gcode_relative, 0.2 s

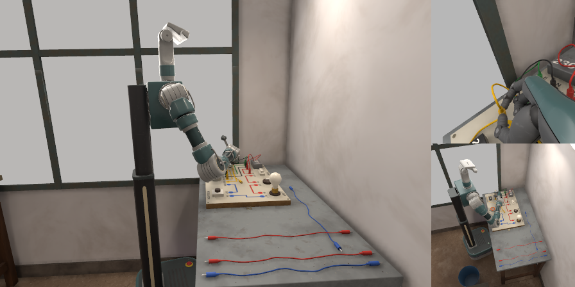R 390 181 877, -36 71 -60, 89 46 1, 1, tips 17 36 106, 20 58 109, 6 45 62, -11 44 55, -22 42 50. Base. Camera -75 -1246 1323, 27 94 -22, 96 -28 -2

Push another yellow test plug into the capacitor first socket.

G91 G1 X-2.2 Y3.1 Z-4.9 A0.3 B0.1 C0.1 S0.0
M100 (thumb) 0.0 -2.0 2.0
M100 (index) 0.0 2.0 2.0
